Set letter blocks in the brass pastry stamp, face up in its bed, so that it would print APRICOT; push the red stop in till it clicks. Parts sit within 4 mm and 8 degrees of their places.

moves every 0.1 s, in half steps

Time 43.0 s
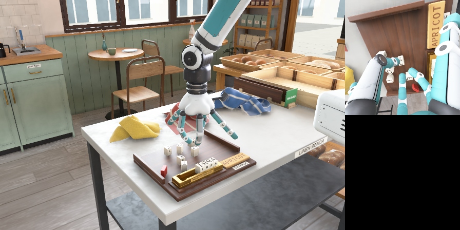C522 R519603450500600500451500413031t500477646i611464630m513519647r486519647l387464629e573461413

R502504500
R502512498
R502522498
R502528498
R502528498
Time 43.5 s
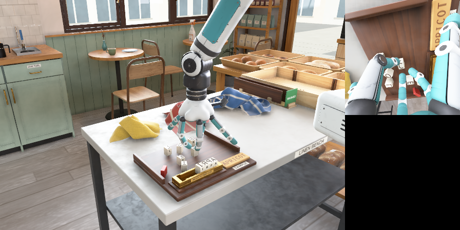C522 R519608450500600500451500413031t500477646i611464630m513519647r486519647l387464629e571464414

R502524498t500501500i501500499m499498500r501498500
R502516498t500505500m497495500r504495500
Rt500508500m495493500r505493500
R504500498t500510500m497495500r504495500
Rt500503500m497495499
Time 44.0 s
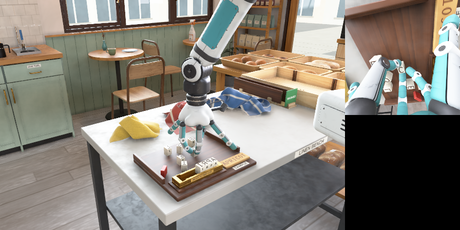C522 R519611450500600500451500413019t500483648i610464632m510513647r489516648l387464629e569467415

Rt500502499m499499499r502496498
R502500500t500504497i500500499m498497498r504493496l503501503
Ri498501502l505501504
Ri497501502r503494497l506502505
Ri498501502l506502505
